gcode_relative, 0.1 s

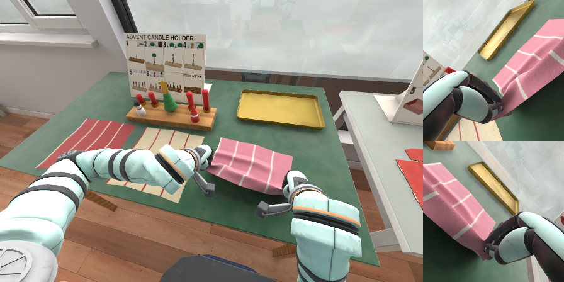R 394 -103 84, 9 -1 -100, 99 -12 9, 0, tips 14 38 102, 17 49 105, 3 47 104. L 423 123 84, 9 -1 -100, -99 13 -9, 0, tips 14 -38 102, 17 -49 104, 4 -48 104. Base. Head 15 38. Camera 199 23 504, 59 20 -78, 25 -97 -6

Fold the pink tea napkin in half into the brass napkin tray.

T1 G91 G1 X4.9 Y-0.9 Z10.6 A-0.1 B-1.4 C0.1 S0.0
T2 G91 G1 X4.6 Y-1.0 Z10.1 A-0.1 B-1.0 C-0.3 S0.0
